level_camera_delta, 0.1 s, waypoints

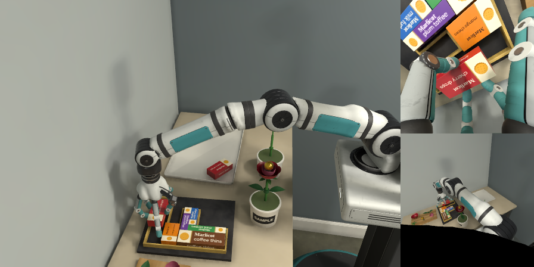R -177 917 868, 1 100 1, -99 1 12, 53, tips 0 -35 147, 105 -34 137, 20 28 146, -20 27 147, -100 -33 140. Base. Camera 1001, -2 57 82, 100 3 0

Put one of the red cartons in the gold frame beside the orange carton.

R501509500500501501486t500505498i500500500m499496499r502496499l496499497 B500500500
